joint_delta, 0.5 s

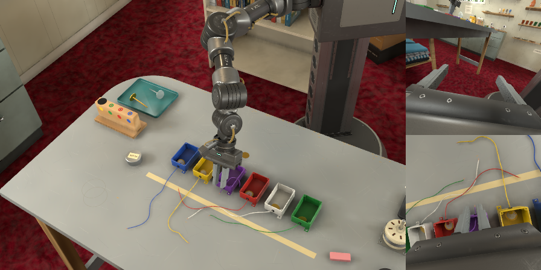R joints 103 54 -122 67 -55 -2 -36, 646 -596 903, 37 -19 -91, -60 -80 -8, 17. L joints 52 38 -98 69 -9 60 -143, 474 138 744, -14 -98 -13, -99 14 -3, 110. Torso joints 697. Camera 1514 -609 2062, -68 -2 -73, 7 99 -8

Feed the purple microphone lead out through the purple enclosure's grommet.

R460491502477538498494500 L500500500501500499500500
